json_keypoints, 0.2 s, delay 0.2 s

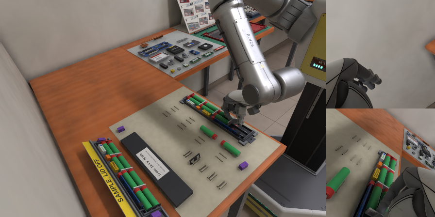R 475 -137 21, -1 -1 -100, -8 -100 1, 0, tips 18 42 122, 19 59 123, 7 48 68, -11 46 60. L 624 300 306, 0 0 -100, -100 0 0, 104, tips 9 10 133, 25 -112 135, 6 -113 135, -11 -113 131. Base. Camera 930 140 530, -41 -64 -65, -79 61 -10
{"right": {"points": [475.8, -136.0, 141.3, 475.8, -127.1, 21.2, 474.2, -147.1, 21.4], "thumb": [18.3, 42.4, 122.4], "index": [19.4, 59.4, 123.4], "middle": [6.7, 48.2, 67.8], "ring": [-10.7, 46.4, 60.1]}, "left": {"points": [624.8, 299.9, 426.0, 562.6, 299.8, 306.2, 686.3, 299.8, 305.9], "thumb": [8.8, 10.0, 133.1], "index": [24.9, -112.4, 134.9], "middle": [6.5, -112.6, 135.3], "ring": [-11.3, -113.3, 131.3]}, "base": [0.0, 0.0, 0.000]}

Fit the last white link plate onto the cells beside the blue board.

{"right": {"points": [475.5, -136.2, 140.8, 475.7, -123.9, 20.7, 473.6, -150.5, 20.9], "thumb": [17.2, 34.8, 121.3], "index": [17.4, 69.2, 124.0], "middle": [6.7, 47.2, 73.8], "ring": [-10.7, 45.4, 66.2]}, "left": {"points": [624.8, 299.8, 426.1, 562.7, 299.7, 306.2, 686.4, 299.7, 306.0]}}
